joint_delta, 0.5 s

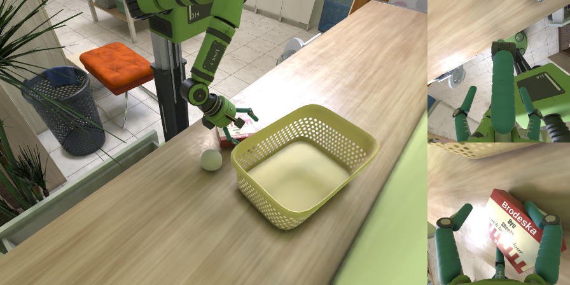R joints 111 -19 146 117 117 75 -126, 476 -180 943, 41 54 -74, 46 -82 -34, 96. L joints 154 23 -111 91 -32 99 -118, 346 76 1343, 0 0 -100, 0 -100 0, 102. Torso joints 789. Camera 807 -702 1533, -45 51 -73, 74 67 2

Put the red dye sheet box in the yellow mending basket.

R714495464536322486650491 L500499500498500501499500
